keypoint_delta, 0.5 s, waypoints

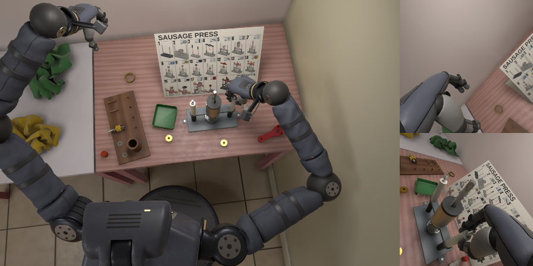R 119 927 381, -4 100 -1, -73 -2 69, 11, tips 14 31 124, 24 57 126, 6 58 125, -10 43 56, -22 42 51. L -302 717 501, 0 100 0, -15 0 -99, 67, tips 15 -6 124, 24 -88 126, 7 -88 125, -10 -41 66, -21 -39 60. Base. Camera 1869, 0 96 27, 100 0 0

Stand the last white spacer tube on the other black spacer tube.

R500500500503500497496499503t500498500i500503501m500502500r500500500l501499500 L499500500501501500501501500t500500500i500500500r500500500l500500500 B500500500
